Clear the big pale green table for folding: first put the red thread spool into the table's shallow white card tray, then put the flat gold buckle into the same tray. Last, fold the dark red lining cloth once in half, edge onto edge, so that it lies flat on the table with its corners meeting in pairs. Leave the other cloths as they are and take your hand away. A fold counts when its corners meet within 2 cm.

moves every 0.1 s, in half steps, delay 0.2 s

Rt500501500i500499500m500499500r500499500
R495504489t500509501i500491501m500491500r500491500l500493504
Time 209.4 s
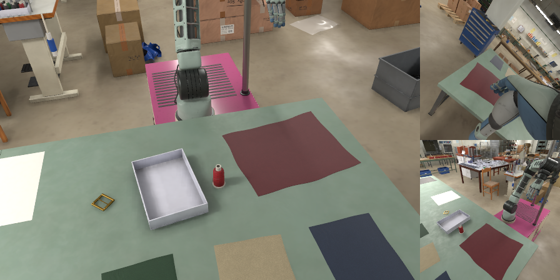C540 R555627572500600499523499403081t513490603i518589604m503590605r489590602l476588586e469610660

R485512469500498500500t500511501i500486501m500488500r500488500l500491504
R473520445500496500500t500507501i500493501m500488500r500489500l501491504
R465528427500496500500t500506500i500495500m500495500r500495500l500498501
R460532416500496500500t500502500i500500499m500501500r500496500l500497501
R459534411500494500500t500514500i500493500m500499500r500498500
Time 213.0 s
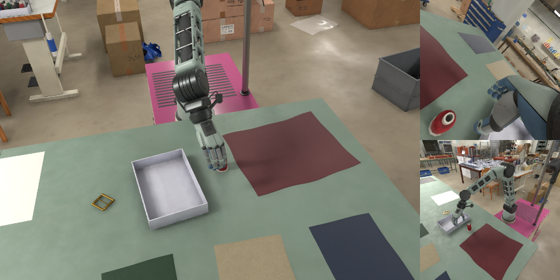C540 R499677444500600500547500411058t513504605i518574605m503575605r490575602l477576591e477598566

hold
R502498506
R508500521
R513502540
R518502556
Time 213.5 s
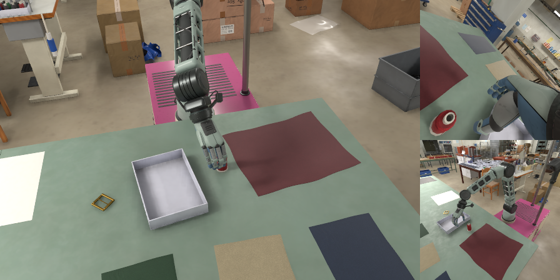C540 R499676445500600500547500411058t513504605i518574605m503575605r490575602l477576591e477598568

R521506564
R516522553
R511540536
R507552520
R503554508
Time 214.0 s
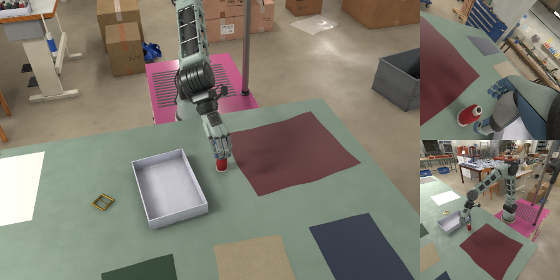C540 R503681459500600500547500411058t513504605i518574605m503575605r490575602l477576591e476595577

R500548503
R498534501
R498518501
hold
hold
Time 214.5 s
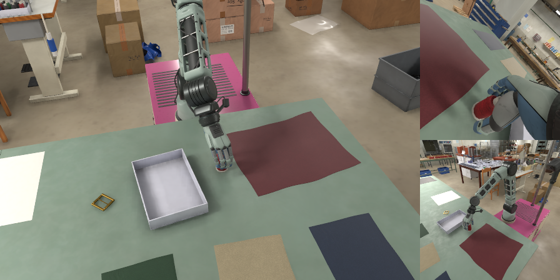C540 R504693460501600500547500412058t513504605i518574605m503575605r490575602l477576591e477596573

Rt500503500i500496500m500496500r500496500l500496501
Rm500495500r500495500l500495500
Rt500503500i500496500m500495500r500495500l500496500
Rt500503500i500496500m500495500r500495500l499499499
Rt500503500i500495500m500495500r500495500l499501499
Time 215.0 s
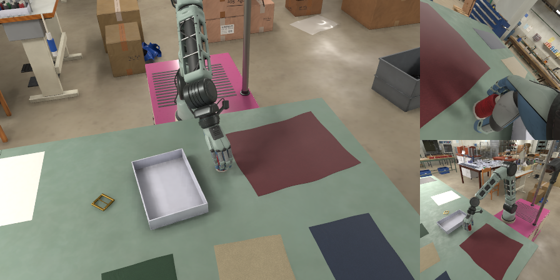C540 R504693460501600500547500412051t513507605i518570605m503570605r490571602l478569593e477596573

Rt500503500i500495500m500495500r500495500l499502498
Rt500503500i500495500m500495500r500495500
Rt500504500i500495500m500495500r500495500
Rt500504500i500495500m500495500r500495500l500498499
Rt500504500i500494500m500495500r500495500l500495500
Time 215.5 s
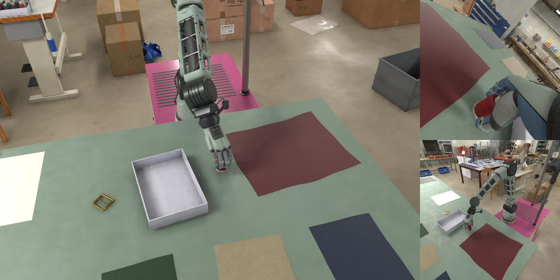C540 R504693460501600500547500412039t513511605i518563606m503563605r490563602l477570592e477596573

Rt500505500i500494500m500495500r500495500l500494500
Rt500505500i500494500m500495500r500495500l500494500
Rt500501500i500494500m500499500r500495500l500495500
Rt500505499i500498499m500498499r500494500l500491500
Rt501512497i500495498m500497498l500491500
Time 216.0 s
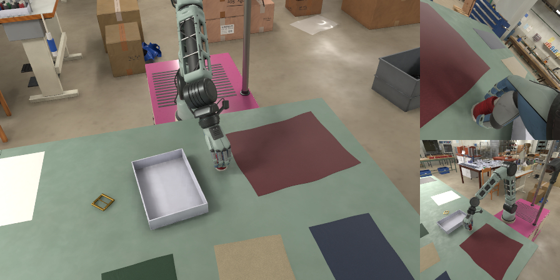C540 R504693460501600500547500412030t513514605i518556606m503558606r490555602l477561592e477596573

Rt501520495i500493497m500495498
Rt501520495i499491497
Rt501518496i499489497m500493498r500499500
Rl500499500
hold
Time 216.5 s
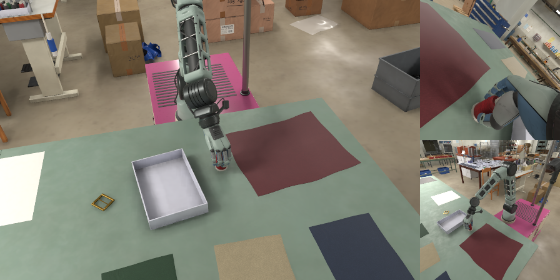C540 R504693460501600500547500412027t513517604i517556605m503558605r490551602l477553592e477596573

hold
R501478502
R498454501
R487434489
R471428474
R453450455
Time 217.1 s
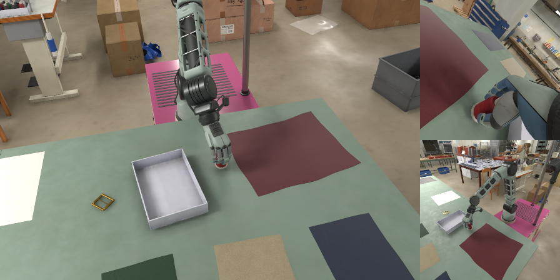C540 R503687460500600500547500412027t513517604i517556605m503558605r490551602l477552592e476596576

R437474439
R431490431
R428496431
R430498432
R430498432498500501500
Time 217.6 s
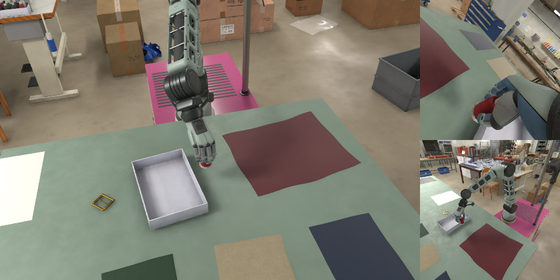C540 R488678445500600501547500412027t513517604i517556605m503558605r490551602l477552592e474599564

R434498434
R441498441
R454496456
R469496470
R485496486
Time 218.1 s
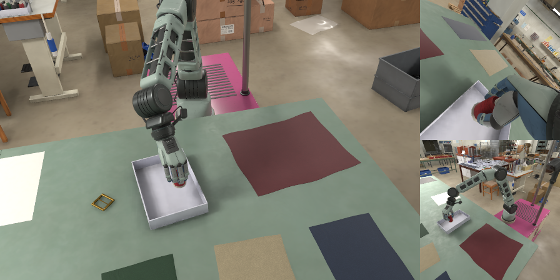C540 R471678427500600500547500412027t513517604i517556605m503558605r490551602l477552592e469605548

hold
Rt500518496m501493498
hold
R501502502
R501520502
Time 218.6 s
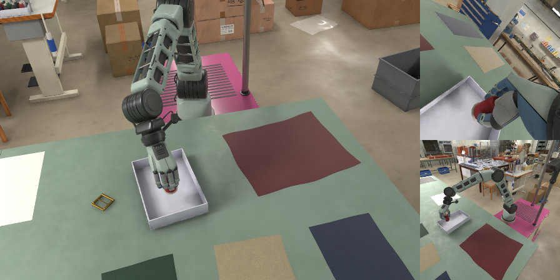C540 R468678424500600500547500412027t513517604i517556605m503558605r490551602l477552592e469606546

R500540503
R501550504
R501548504
R501536502
R501524502t501513497i500492498m500494498
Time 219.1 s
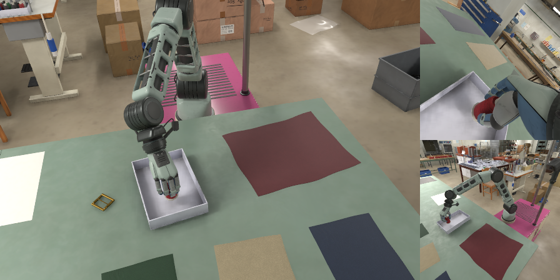C540 R468687424500600500547500412027t512517604i518556605m503558605r490551602l477552592e468608544

Rt500505499i500497499m500498499
R500502503t500499500i500501500m500501500r500501500l500501500
Rt500498500i500502500m500502500r500503500l500503500
Rt500497500i500503500m500503500r500504500l500504500
Rt500496500i500504500m500504500r500505500l500505500
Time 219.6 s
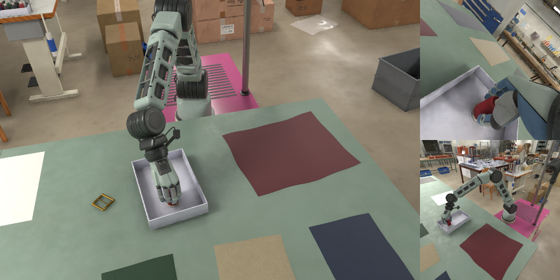C540 R467692424500600500547500412031t512515604i518558605m503559606r490552602l477553592e467608543

Rt500490500i500513500m500512500r500515500l500518500
Rt500493500l500515501
Rr500511500l501511500
Rt501500500r500507500l501505499
hold
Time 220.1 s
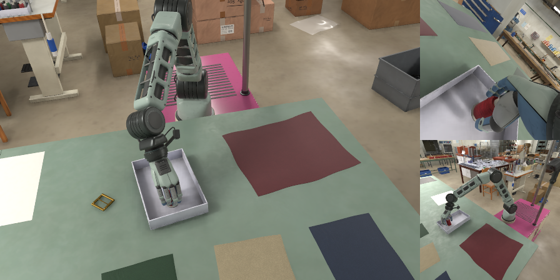C540 R468692424500600500547500412052t512507604i518570605m503571606r490567602l477571592e467608543

hold
hold
hold
R501472502
R498446501
R478430503500494500500
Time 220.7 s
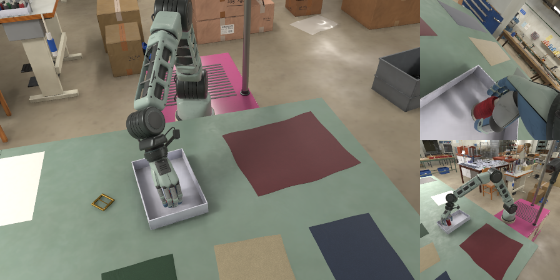C540 R468689424500600500547500412052t513507604i518571605m503572606r490572603l477574591e467608543

R450428506500488500500
R420454508500480500500
R401486509498472501500
R394508509499470498500
R390512512499472498500
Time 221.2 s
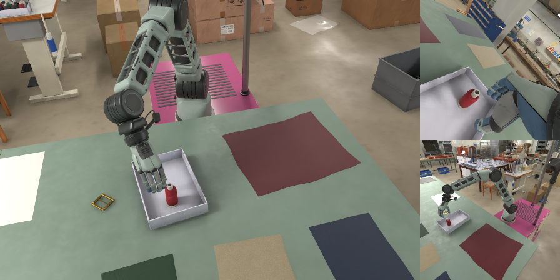C540 R452678425499600500559500419052t513507604i518571605m503572606r490572603l477574591e460608544

R390516512500472500500
R398522512500472500500
R404534510500472500500
R413542508500474500500
R437536508500480500500
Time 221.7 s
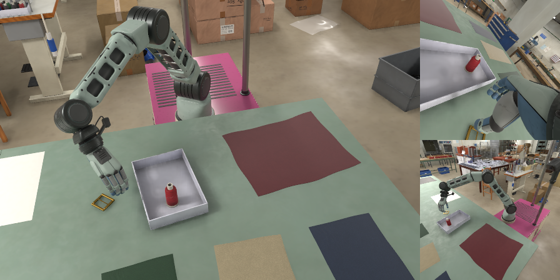C540 R423685428500600500578500438052t513507604i518571605m503572605r490572603l477574591e443617535

R459526507498486501500
R481512504
R496502501500498500500
hold
R502498503
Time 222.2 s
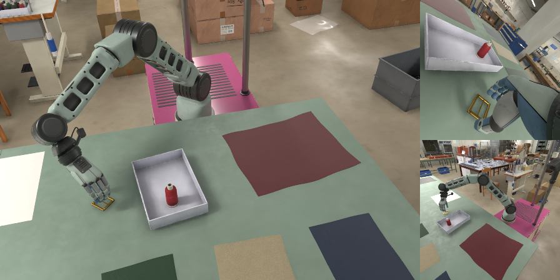C540 R413691428500600500585500447052t513507604i518571605m503572606r490572603l477574591e435623531

Ri500501500
Rt500498500i499503500m500495499r500499499
Rt500493501i498509501m500481491r500487496l500494501
Rt500487500i496514500m501470476r501469482l503474497
Rt500485499i496514498m502472464r502465463l506459478
Rt500489498m501484471r502477460l504467462
Rr501492475l502486464
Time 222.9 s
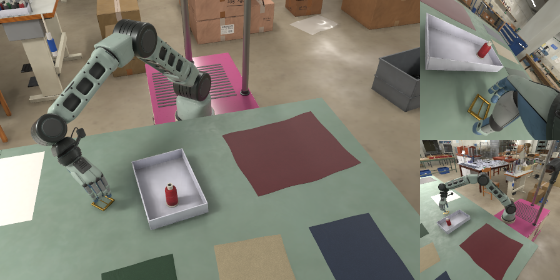C540 R413691428500600500585500447056t513495605i514585605m504542582r490541584l480547587e435623531

Rm501498494l500499481
Rm500499495r500500498
R501498502t500507501i500496501m500500496r500501496l500500497
R504504499t500509500i499490499
R505510497500498500500t500508498i500490497
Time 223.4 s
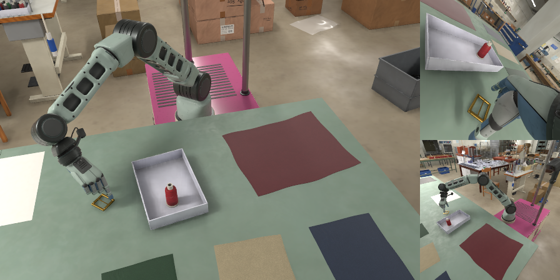C540 R413691428500600500585500447060t513490603i513589604m505536564r492533559l482532552e435623531

R505512497500496500500t500506495i500493495
R505512497t500505494i500496494
R508512497498496501500t500504497i500499499
R505514497t500506500i500494499m500500499r500500499l501501499
R503514498t499501499i500500499r500499500l501500500
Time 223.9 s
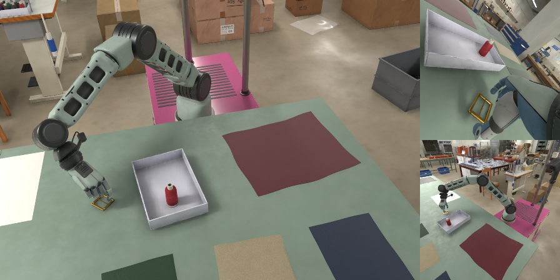C540 R414695427500600500586500449041t513502599i513575599m505537563r492534555l482532550e435625529

R503514500i500500498
R504514502t500498498r500500501
R501516502m500500501
R501516502
R501514502
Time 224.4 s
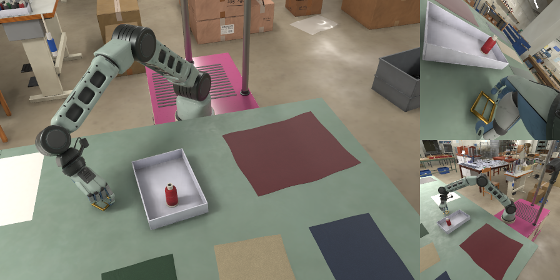C540 R414700426500600500586500450039t512504597i513575598m505537562r492533556l483532550e434626528

hold
hold
Rt500503497i500496495
Rt500505494i500495494
Rt500505495i500496495
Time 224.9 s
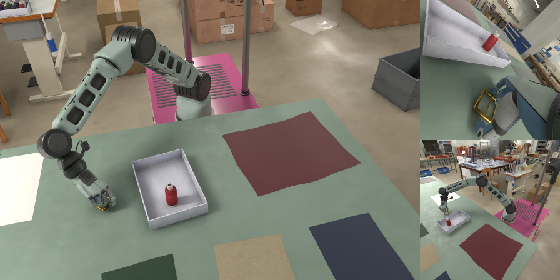C540 R414702426499600500586500450040t513503597i513575598m505537563r492534556l483532550e434626528

Rt500504497i500496498
Rt500506498i500495499
hold
Rt500501500i500500499
Rt500501500i500497499m500500498r500500498l500501499
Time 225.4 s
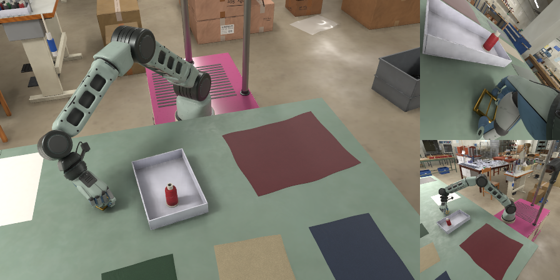C540 R414702426500600500586500450029t513511591i513568592m505537563r492534556l483532550e434627528

Rt500502500m500500497l500500498
Rt500504499i501494499r500500497
Rt500505499m500500497l500500498
Rr500500498l501500498
Rm500500497r500500498
Rr500500498l501500498
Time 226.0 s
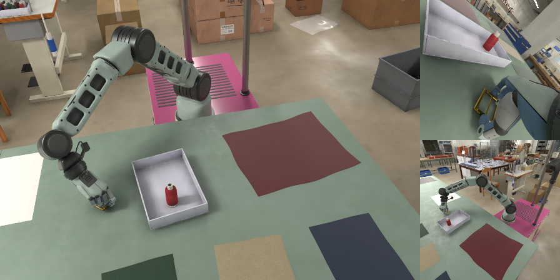C540 R414702426500600500586500450028t513512591i513568591m505537557r492534552l483533547e434627528

R501488502m501500497r500500498
R501478502
R502472503m500500498r500500498l500501498
R502466503
R504450502m500501498r500501498
R513436508500498500500e517486507
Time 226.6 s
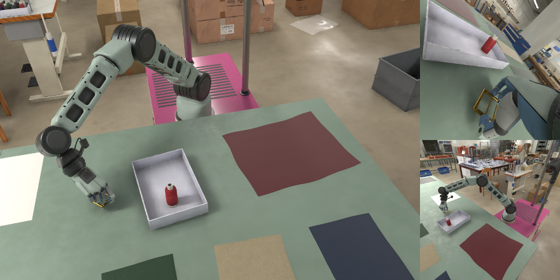C540 R414697426500600500586500449028t513512591i513568591m505537555r492533549l482534544e434625529

R543446523500488500500
R574464538500478500500
R590484547500472500500
R592498547500472500500
R591504548500474500500
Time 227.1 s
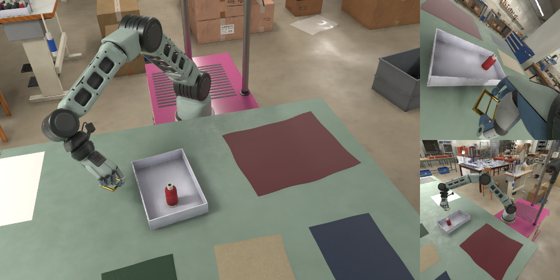C540 R428687433500600500593500462028t513512591i513568591m506538553r492534548l482534544e442618535

R594502549500474500500
R591502548500474500500
R582502542500476500500
R563502534500482500500
R545498525500488500500
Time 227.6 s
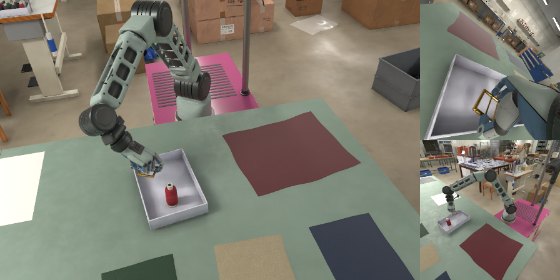C540 R451688445500600500599500485028t513512591i513568591m506538553r492534548l482534544e450610543

R522498514502494499500
hold
hold
hold
R501518502
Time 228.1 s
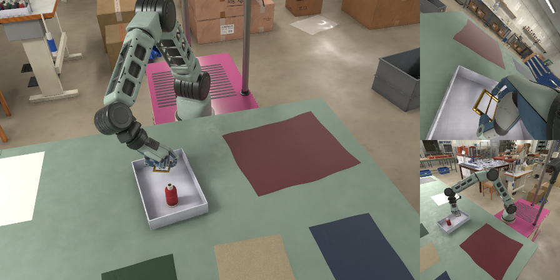C540 R457689448500600500600500491028t513512591i513568591m506538553r492534548l482534544e452609545

R501538502
R501546502
R500542503
R500532503
R501520502t500503499i500495499r500501499l500501500
R501508502498500501500t500501500i500498500r500501500l500501500
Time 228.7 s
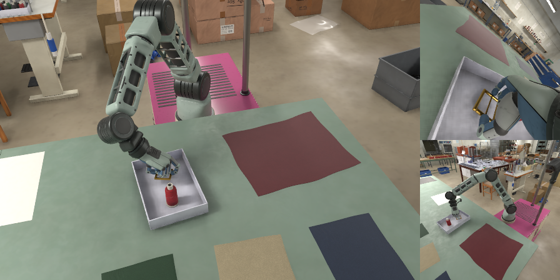C540 R457699448500600501600500491028t513512591i513568591m506538553r492534548l482534544e451611541

Rt500499500i500501500r500499500l500499500
Rt499498500i500502501r500499500l500499500
Rt500496501i500504503
Rt500494504i500505504m500499504r500500502l500500502
Rt500495504m500500505r500501504l500499503
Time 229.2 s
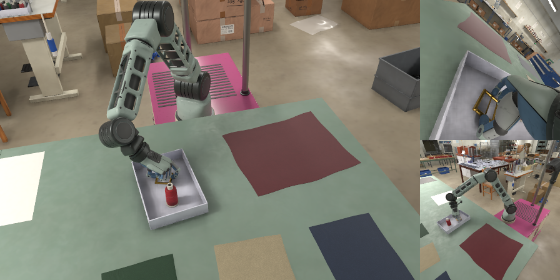C540 R457701448500600500600500491030t513511591i513570592m506538553r492534548l482533544e451612541

Rm500500505r500500504
Rm500500505l500500504
R502494503r499500502
Rm500499503
R501492502r500500502l500500501
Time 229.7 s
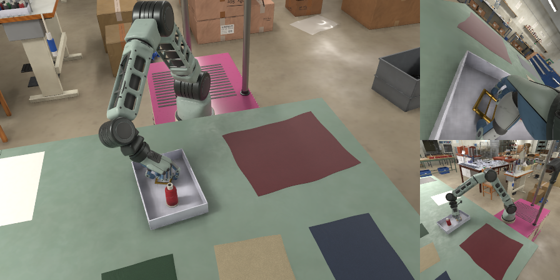C540 R457701448500600500600500491038t513505595i513574596m506537560r492534552l482533548e451611541

hold
R500494503
Rr500500501
hold
hold
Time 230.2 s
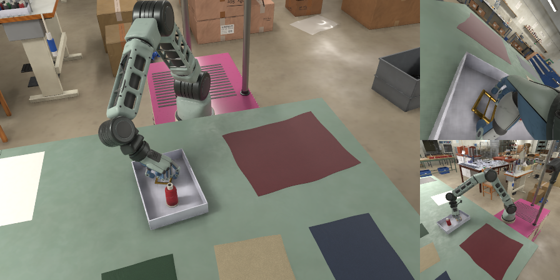C540 R457700448500600500600500491037t513505595i513574596m506536562r492534555l482533549e451611541

R501472502
R505446504500498500500
R520424510500496500500
R541420520500494500500
R569446532500486500500
R592480543500480500500
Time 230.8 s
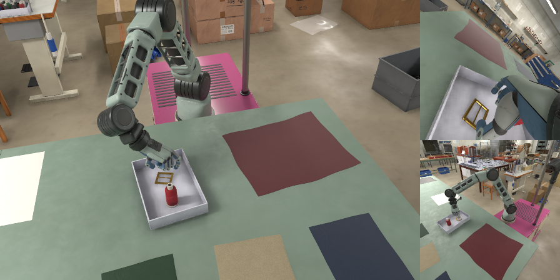C540 R461686450500600500600500493037t513505595i513574596m506536562r492534555l482533549e454608547

R602500547500478500500
R604504549500478500500
R602506547500480500500
R602506547500480500500
R604506549500478500500
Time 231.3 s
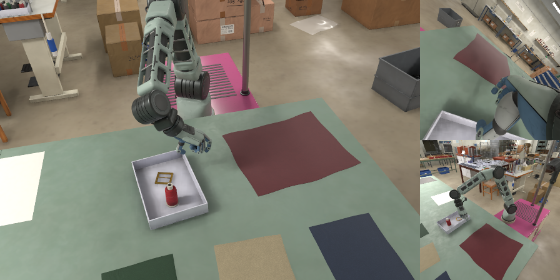C540 R487685461500600500599500512037t513505595i513574596m506536562r492534555l482533549e462603554

R601506548500478500500
R597504546500480500500
R592504543500482500500
R573504534500486500500
R548502522500490500500
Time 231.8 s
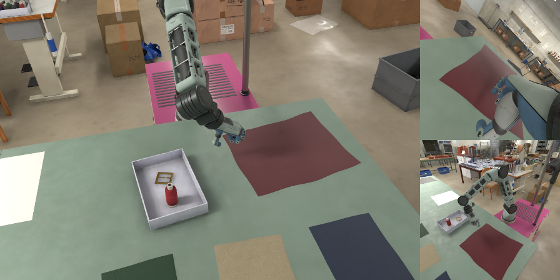C540 R514687474499600500595500531037t513505595i513574596m506536562r492534555l482533549e470601557

R525500514
hold
hold
hold
hold
hold
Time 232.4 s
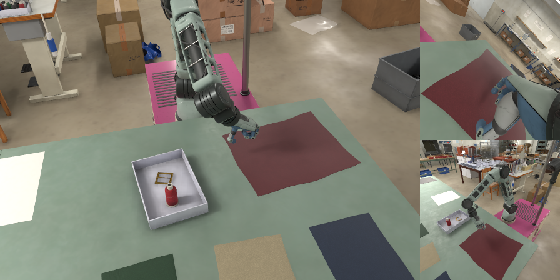C540 R521688477500600500594500535037t513505595i513574596m506536562r492534555l482533549e471601558

R498498501
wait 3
Ri500500501
Rt500497504i499504505
Rt501491508i499510508
Rt501487507i500510507
Rt502488504i501507504
Rt500494501i501505500
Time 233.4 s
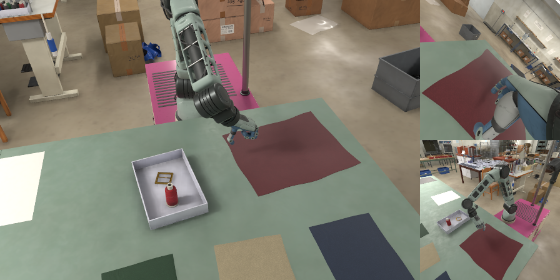C540 R521688476500600500594500535051t513497602i512584603m506536562r492534555l482533549e471601557

Rt499497500
hold
hold
Ri500503499
R498508501500500497500t500505501i500496500
R498526501
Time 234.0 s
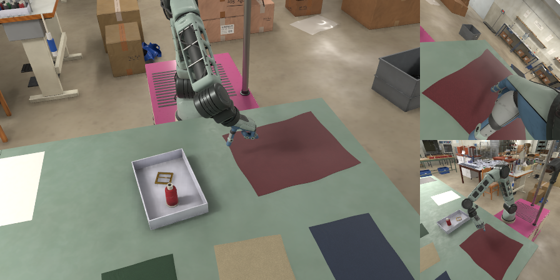C540 R521688476500600500594500535059t513489603i513586605m506536562r492534555l482533549e471601557

R497540502500500497500t500506501i500496500
R498542501t500505501
R498536501t500509502i500497501m500500498r500500498l501500499
R500526503t500501500i500505499m500500501r500500501l501500501
R500520503t500504501i500502500m499500500r500500499l501500500
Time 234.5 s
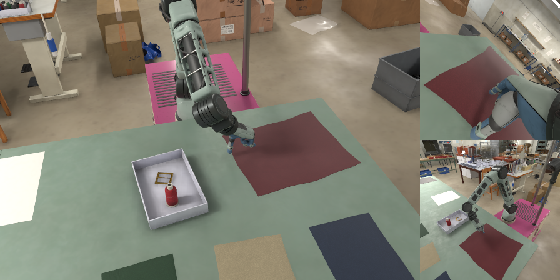C540 R520697476502600501593498535046t513498605i513577607m506536562r492534555l482533549e470603553

R501516502t500505500i500498500m500500498r500500498l500500498
R501514502l500500498
R498514501m500500497r500500498l500500498
R498514501t500508501i500495501m500500497r500500498l501500498
Rr500500498
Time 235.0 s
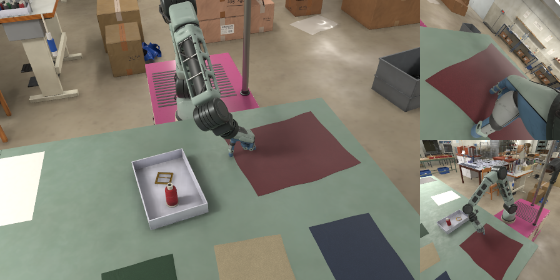C540 R520700476501600500594499535047t513499605i513580606m505536559r492534553l482533548e470603552

Rm500500497r500500498l500500498
R500512503t500512500i500490501r500500498l500500498
R500510503t500515500i500487501m500500497r500500498
R500508500r500501498l500501498
Rt501515500i501488500m500501498
Rt500513500i501489500
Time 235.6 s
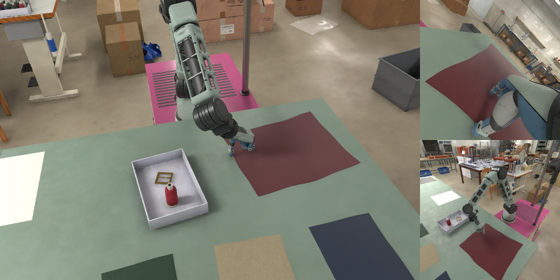C540 R520699476501600500594499535040t513504605i512575607m505536554r492534549l482533544e470603552

Rt500512500i501490500m500501499r499501499l500501499
Rt500512499i501490499
Rt500511499
Rt501512498i501490498r500501499
Rt501516497i501487497
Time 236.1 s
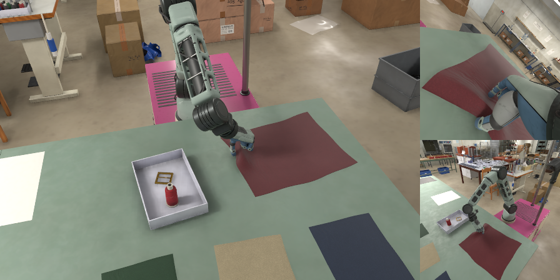C540 R520699476501600500594499535028t513512605i513567606m505538553r491535548l482535543e470603552

Rt500513498i500490498m500500501
Rt500505500i500498500m500499504r500500501l500500502
Rt499495501i499508501m500499507r500498506l501498506
Rt499492501i499510501m500501506r500498505l500499504
Rt499491501i499511501m500500505r500499503
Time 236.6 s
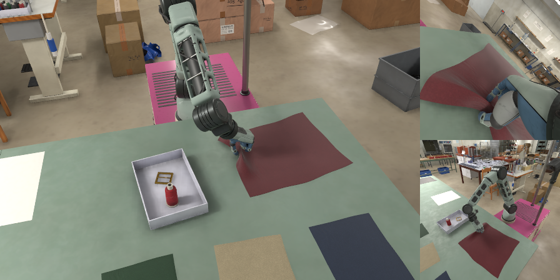C540 R520700476501600500594499535015t513520604i513558604m505537556r492535549l482534545e470603552

Rt499490501i499509501m500500504r500500502l500500501
R500508503t499489501i499508501
Rt500488501i500507501l500500501
Rt500489501i500506500r500500502l500500501
Rt500489501l500500501
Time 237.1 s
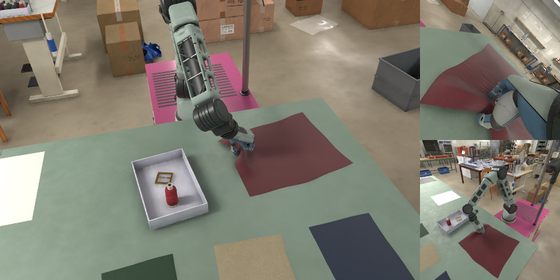C540 R520700476501600500594499535024t513515604i512567605m505537563r492534553l482533548e470603552

Rt500501501i500497500l501499502
Rt500509499i501489499m500500498l501500500
Rt501516498i502483498m500500497r500500498l501500498
Rt501517497i502485498
Rt501517497i501489498m500500497r500500498
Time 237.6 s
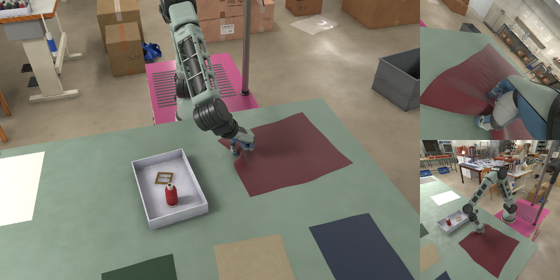C540 R520700476501600500594499535019t513516604i514558604m505537560r492534554l482533548e470603552

Rt501516497i500493499m500500497r500500498l500500498
Rt501512498i500494499r500500498
Rt501509498i501494499m500500497r500500498l500500498
Rt500507499i500494499r500500498l500501498
Rm500500498r500500498
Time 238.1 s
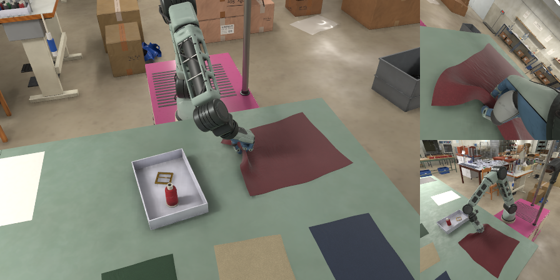C540 R520700476502600500593498535000t514533602i514548603m505537556r492534551l482533545e470603552

Rt500507498i500494498m500500498r500500498l500501498
Rt501508498i501493498m500500498r500501498
Rm500501498l500501499
hold
Ri502492498r500501499
Rt501508497
hold
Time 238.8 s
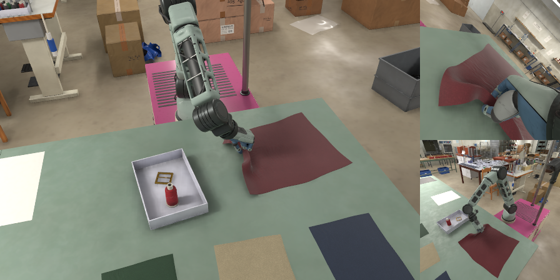C540 R520700476502600501594498535000t513534602i514548603m506538553r492535548l482535543e470603552

R500508503t500509497i500491497r499501499
hold
Ri501491497
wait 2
R509488506500498503500t501510497
R519466509498498504500
R526446513498500504500
R529436514497500507500t501510496i501490496
